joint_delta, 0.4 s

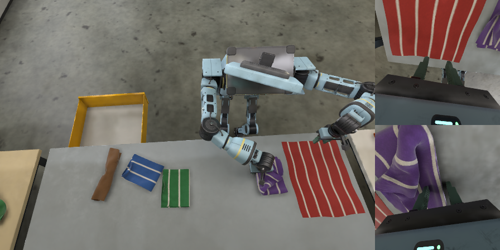R joints 129 8 -99 74 99 -80 62, 573 6 814, 0 7 -100, 4 -100 -7, 42. L joints 143 65 -89 115 107 -101 53, 445 313 952, -1 -5 -100, 0 -100 5, 42. Torso joints 296. Base. Camera 863 -330 2000, -45 -5 -89, -1 100 -5

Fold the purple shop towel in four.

R496500504501499507501487 B500500500
